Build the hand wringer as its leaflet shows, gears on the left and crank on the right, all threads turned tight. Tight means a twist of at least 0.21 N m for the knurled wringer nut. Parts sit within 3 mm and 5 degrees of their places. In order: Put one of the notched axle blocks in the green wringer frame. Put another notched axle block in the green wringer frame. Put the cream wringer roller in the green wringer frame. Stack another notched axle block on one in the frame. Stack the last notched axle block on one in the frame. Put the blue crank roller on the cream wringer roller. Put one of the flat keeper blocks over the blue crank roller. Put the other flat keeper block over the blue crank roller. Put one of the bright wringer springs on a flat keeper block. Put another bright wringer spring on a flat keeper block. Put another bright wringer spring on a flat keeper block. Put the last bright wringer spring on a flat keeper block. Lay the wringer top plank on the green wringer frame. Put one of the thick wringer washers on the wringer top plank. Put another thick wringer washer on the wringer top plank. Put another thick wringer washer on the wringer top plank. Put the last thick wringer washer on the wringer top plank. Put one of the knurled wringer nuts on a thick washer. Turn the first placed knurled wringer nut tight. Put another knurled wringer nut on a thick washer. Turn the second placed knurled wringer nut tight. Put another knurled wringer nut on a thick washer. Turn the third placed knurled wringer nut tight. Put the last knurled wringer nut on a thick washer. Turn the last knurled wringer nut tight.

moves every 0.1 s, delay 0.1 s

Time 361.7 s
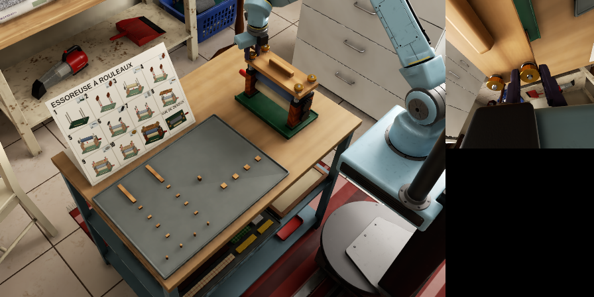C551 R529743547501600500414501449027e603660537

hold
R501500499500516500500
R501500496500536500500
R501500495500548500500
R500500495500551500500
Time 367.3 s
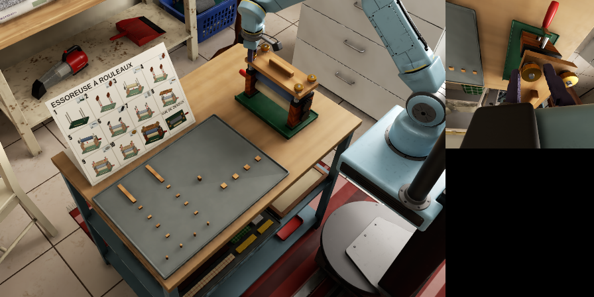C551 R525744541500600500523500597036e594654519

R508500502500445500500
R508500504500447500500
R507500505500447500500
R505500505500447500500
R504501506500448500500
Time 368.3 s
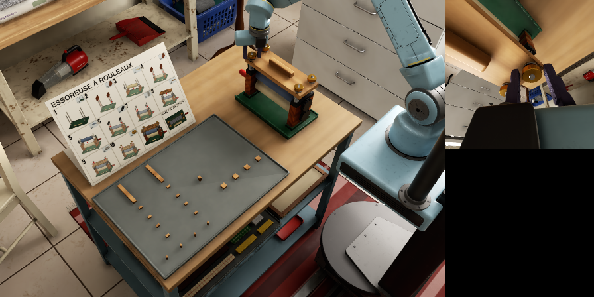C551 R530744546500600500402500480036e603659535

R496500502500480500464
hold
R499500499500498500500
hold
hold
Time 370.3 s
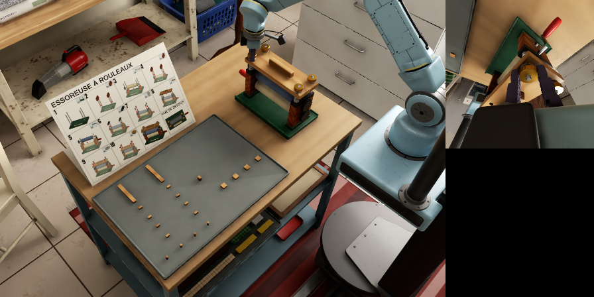C551 R526744542500600500508500600026e595655521

R496500503500556500500
R497500504499558499500
R498500505499558500500
R499500505500559500500
R501500506500559500500
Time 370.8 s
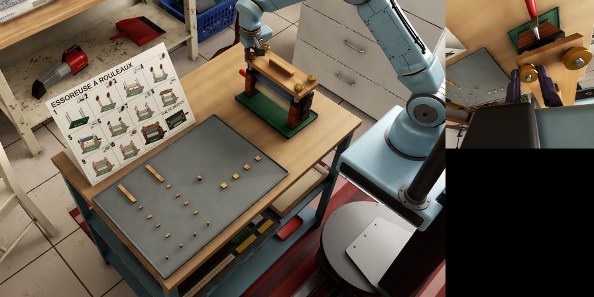C551 R523744544500600500591500542026e589655514

R502500506499558500500
R504500506499558500500
R505500505499559500500
R506500504500558500500
R507500503500557500500e495500489
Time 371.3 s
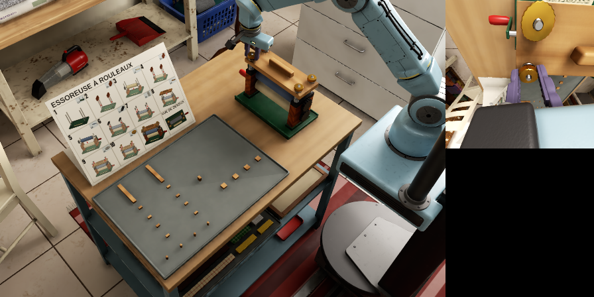C551 R524744548500600500578500437026e584656506

R507500502499558500500
R508500501499556500500
R507500500500547500500
R506499500500536500500
R504499500500519500500
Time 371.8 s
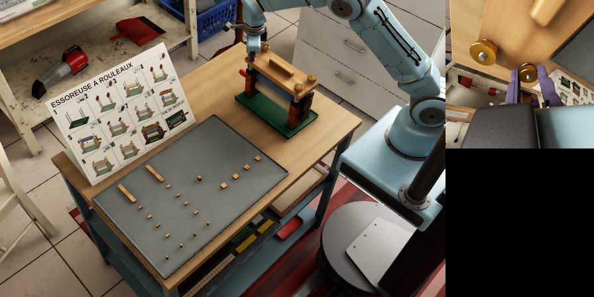C551 R527744549500600500487500401026e581656499

R502499500
hold
hold
R501499500499499500510
hold
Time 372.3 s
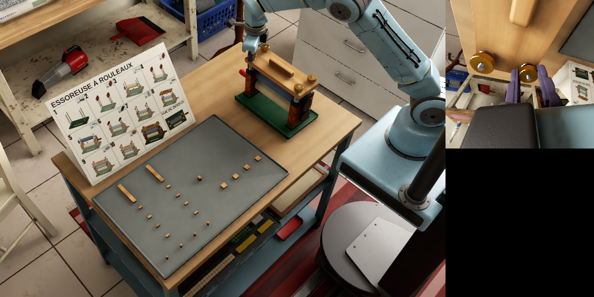C551 R527744549500600500470500405026e580656497

hold
hold
R500501501500499499500
R500501503500495500500
R499501504500485500500
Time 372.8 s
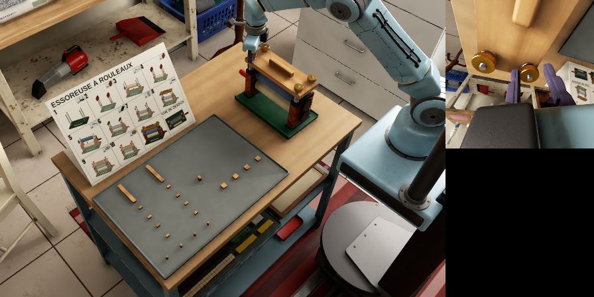C551 R527744549500600500471500404036e580657498

R496500503500467500500
R492500500500452500500
R492500498500446500500
R493500497500445500500
R493500496500445500500
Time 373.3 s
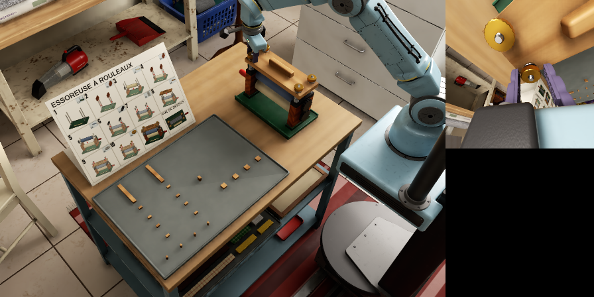C551 R525744549501600500546500411036e582657504

R494500494500446500500
R496500492500446500500
R497500492500446501500
R499500492500445500500
R501500492500445500500
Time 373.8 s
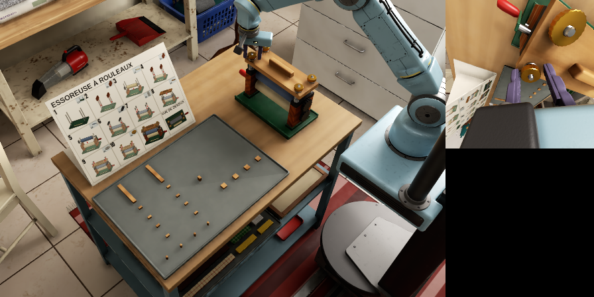C551 R522744546500600500600500494036e586656510

R502499492500445500500
R504499493500445500500
R505500493500445500500e512497514
R506500495500445500500
R508500497500445500500
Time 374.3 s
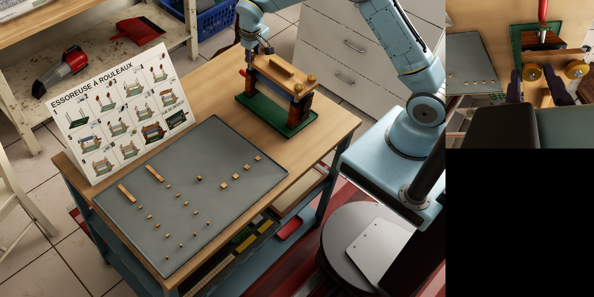C551 R524744542500600500555500583036e591655516

R508500498500445500500
R508500500500445500500
R507501502500450500500
R505501503500462500500
R502500503500478500464
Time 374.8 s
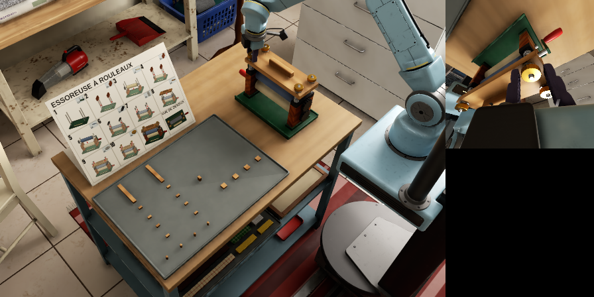C551 R528744542501600500462500592036e597654523

R500500502500490500500
hold
R500500500
hold
hold
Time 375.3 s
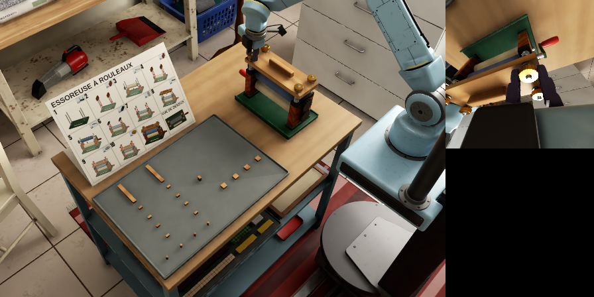C551 R528744543500600501449500586026e598655525

R500500499499507500500
R498500498499528500500
R495500498500547500500
R494500499500555500500
R494500500500555500500
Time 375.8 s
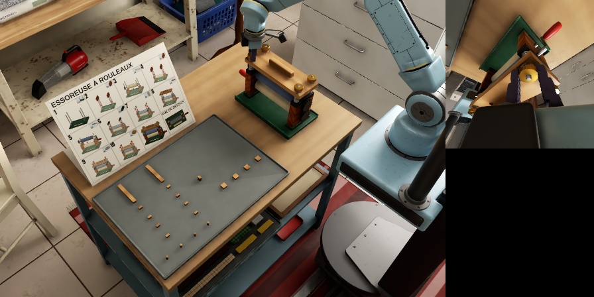C551 R526744542500600500494500600026e596655522

R494500502500556500500
R495500503500557500500
R496500505500558500500e491502490
R497500505500557500500e492502491
R498500506500558500500
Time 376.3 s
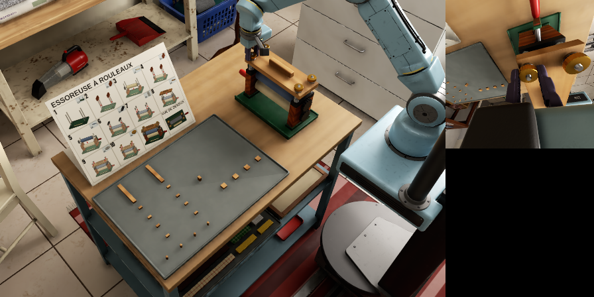C551 R523744544500600500585500553026e590655515

R499500507500557500500
R501500507500557500500
R503500507500557500500
R504500506500558500500
R505500505500557500500
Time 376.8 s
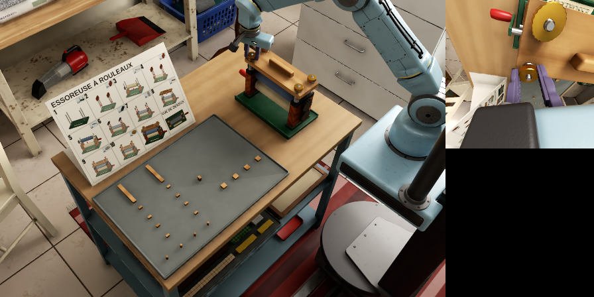C551 R523744547500600500587500450026e585656509

R506500504500558500500
R507500503500556500500
R507500502500548500500
R506500501500539500500
R504500500500522500500
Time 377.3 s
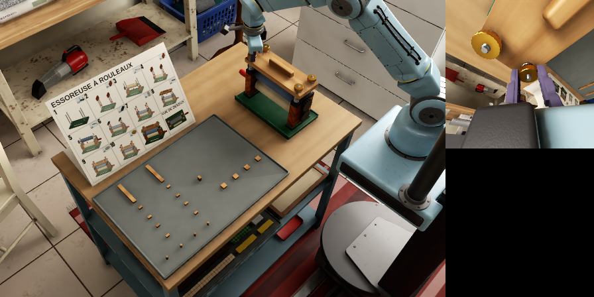C551 R526744549500600500505500400026e581657501

R502500500500508500500
hold
hold
R501500500500501500512
hold
hold
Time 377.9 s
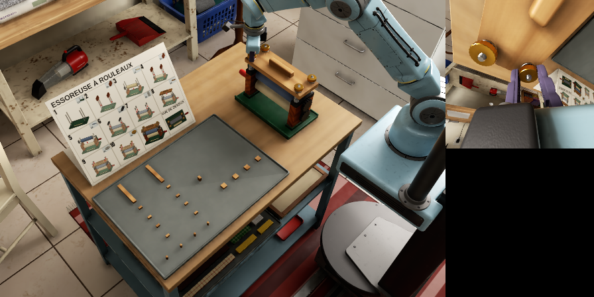C551 R526744549500600500493500400027e581657499

hold
R500500501
R500499502
R501493502
R501481501500499500500
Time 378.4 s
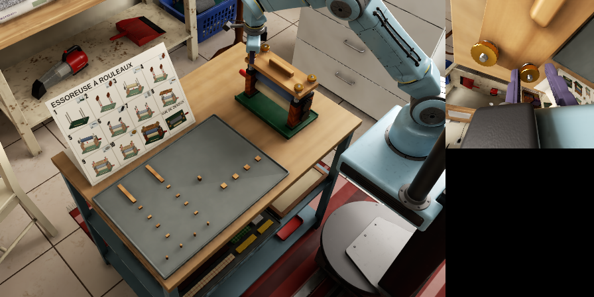C551 R527744549500600500492500400038e581657499

R505470495500495500500
R511464488500489500500
R516465483500485500500
R518469481500482499500
R519475480500482499500
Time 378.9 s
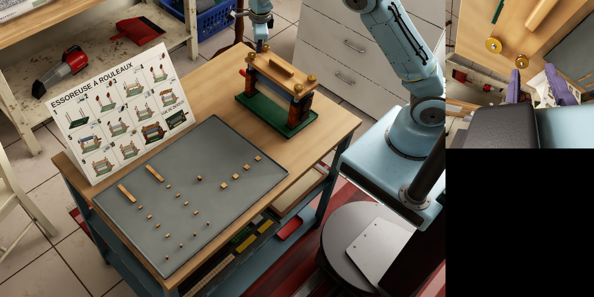C551 R531729545500600500507500400038e589648496

R519477480500482500500
R518481482500483500500
R514485485499486499500
R510489489499490499534
R506494494500494500500
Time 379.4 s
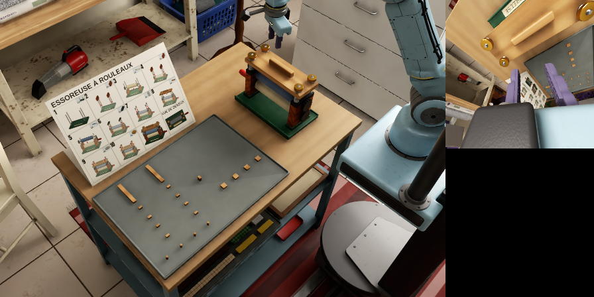C551 R541717535500600500538500407038e603638490

R503497497500497500500
hold
hold
hold
hold
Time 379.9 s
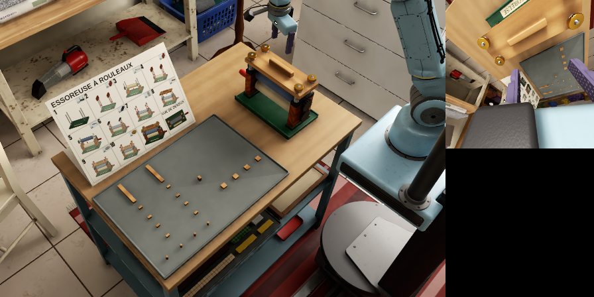C551 R542715533500600500543500410072e605636490

hold
hold
hold
hold
hold
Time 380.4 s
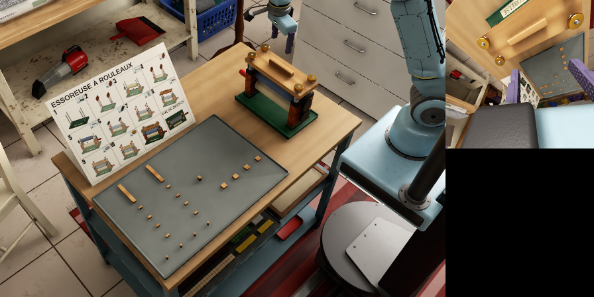C551 R542715533500600500543500410072e605636490

hold
hold
hold
hold
hold
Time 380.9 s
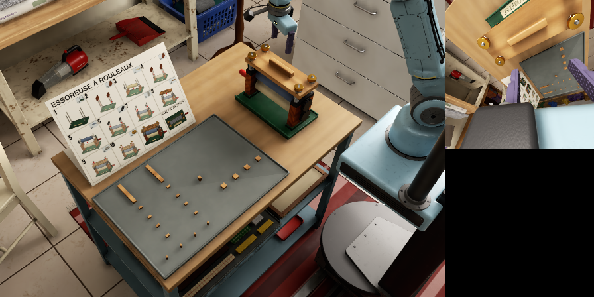C551 R542715533500600500543500410072e605636490

done
